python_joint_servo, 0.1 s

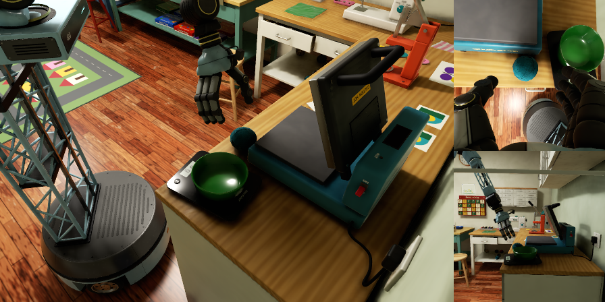R joints -18 45 -38 127 143 5 -8, 611 -233 130, 24 -42 -88, -78 -62 8, 124, tips 0 -76 176, 30 71 178, 0 71 178, -30 72 178. Torso joints 697. Camera 504 -961 668, 9 71 -70, 99 -14 -1
arm.servo_j([-0.322, 0.785, -0.656, 2.223, 2.498, 0.079, -0.144])
arm.gripper.move(0.124)
arm.move_thumb(0.000, -0.076, 0.176)
arm.move_index(0.030, 0.071, 0.178)
arm.move_middle(0.000, 0.071, 0.178)
arm.move_ring(-0.030, 0.072, 0.178)
torso.move(0.697)

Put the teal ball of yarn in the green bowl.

arm.servo_j([-0.324, 0.839, -0.654, 2.187, 2.461, 0.096, -0.062])
arm.gripper.move(0.117)
arm.move_thumb(0.000, -0.072, 0.177)
arm.move_index(0.030, 0.070, 0.179)
arm.move_middle(0.000, 0.069, 0.179)
arm.move_ring(-0.030, 0.070, 0.179)
